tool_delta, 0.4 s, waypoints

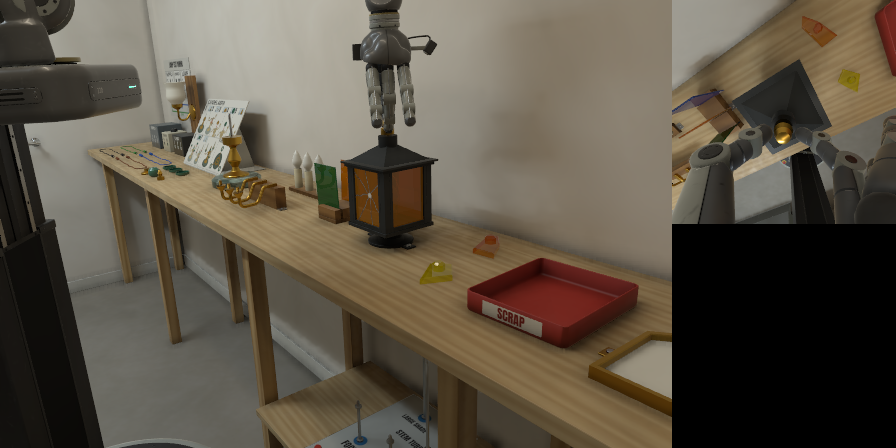R 98 118 1105, 0 100 1, 1 1 -100, 31, tips 0 -28 175, 30 124 157, 0 26 178, -30 124 157. Base. Camera 382, -2 29 96, 100 6 0

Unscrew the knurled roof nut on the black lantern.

R499499500500501609499t500500500i500500500m500500499
